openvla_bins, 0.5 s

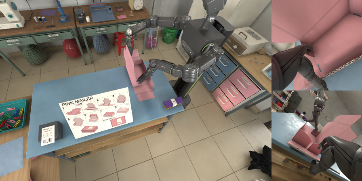R -46 -351 1259, -1 79 62, 15 61 -78, 25, tips 13 13 91, 13 65 91, 5 37 62, -9 34 56, -18 33 50. L 86 -102 1152, 14 46 88, 91 -41 7, 81, tips 13 31 89, 17 -110 90, 3 -112 90, -10 -111 88, -26 -105 69. Base. Camera 1777, 6 -54 -84

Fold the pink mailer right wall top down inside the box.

128 128 128 128 128 128 79 129 129 128 128 128 128 128 128 128 128 128 128 128 128 128 128 129 130 127 126 129 255 128 128 128 128 128 128 129 129 129 128 127 127 128 128 128 128 128 128
